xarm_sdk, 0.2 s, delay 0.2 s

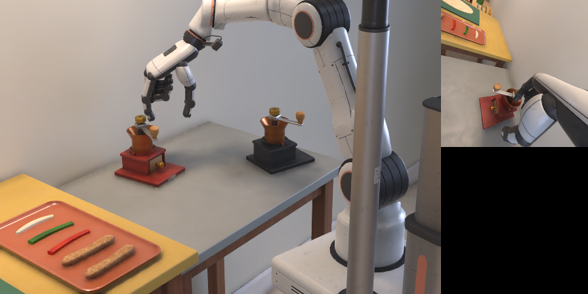R 684 116 169, 1 0 -100, 42 91 1, 48, tips 21 18 176, 23 114 179, 9 62 105, -14 57 94, -30 56 84. Camera -889 1081 866, 74 -54 -40, -59 -80 -3
arm.set_servo_cartesian([683.6, 116.5, 169.0, 179.6, 0.4, 155.1])
arm.set_gripper_position(300)
arm.move_thumb(21.5, 18.3, 176.5)
arm.move_index(22.5, 113.8, 178.5)
arm.move_middle(8.5, 61.8, 105.2)
arm.move_ring(-14.0, 56.7, 94.1)
arm.move_little(-30.0, 55.7, 84.3)

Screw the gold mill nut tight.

arm.set_servo_cartesian([693.0, 144.1, 168.7, 180.0, 0.2, 155.3])
arm.set_gripper_position(301)
arm.move_index(21.0, 114.6, 177.7)
arm.move_middle(8.4, 62.0, 105.0)
arm.move_ring(-14.1, 57.1, 93.6)
arm.move_little(-30.5, 55.6, 84.5)
